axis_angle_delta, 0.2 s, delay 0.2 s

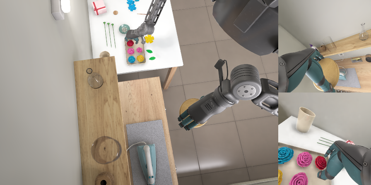R 256 -526 46, 1 0 -100, 53 -85 0, 36, tips 15 12 124, 15 83 126, 6 43 74, -10 40 66. L 520 110 779, -1 0 -100, -99 14 1, 94, tips 15 11 123, 21 -98 125, 4 -99 125, -12 -94 122. Base. Camera 740 79 1536, -17 -19 -97, -73 68 0

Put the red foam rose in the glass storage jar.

right position: 1.0 -0.7 -0.1; rotation: -0.01 0.01 -1.00 17.0; gripper: 4.1; thumb: -0.1 -0.3 0.0; index: 0.0 0.2 0.0; middle: 0.0 0.0 0.0; ring: 0.0 0.0 0.0
left position: 0.0 0.0 0.0; gripper: 7.9; thumb: -0.1 -5.0 0.1; index: -0.2 3.2 -0.1; middle: 0.2 1.8 -0.1; ring: 0.1 0.6 0.0
